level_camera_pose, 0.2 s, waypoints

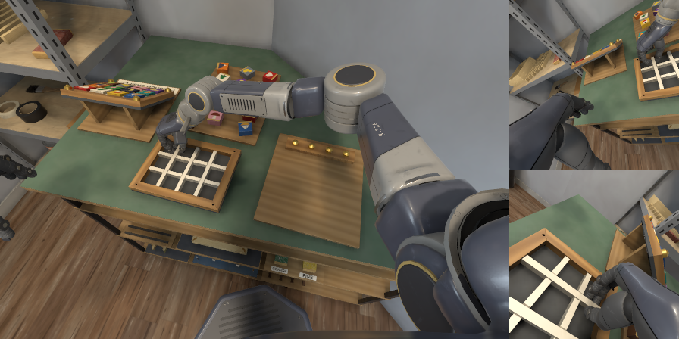R -225 555 438, -2 100 1, -97 -2 23, 4, tips 15 36 125, 24 56 125, 7 55 126, -10 43 55, -22 42 51. L -409 376 182, 0 100 0, 23 0 -97, 96, tips 15 12 123, 21 -106 124, 4 -106 125, -13 -107 122, -28 -104 102. Base. Head -13 57. Camera 580, 0 84 55, 100 0 0
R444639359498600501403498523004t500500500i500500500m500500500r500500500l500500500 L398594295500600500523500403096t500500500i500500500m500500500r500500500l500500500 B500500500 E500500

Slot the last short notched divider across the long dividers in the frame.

R444639359498600501403498523000t502524491i498490496m498488494 L398594296
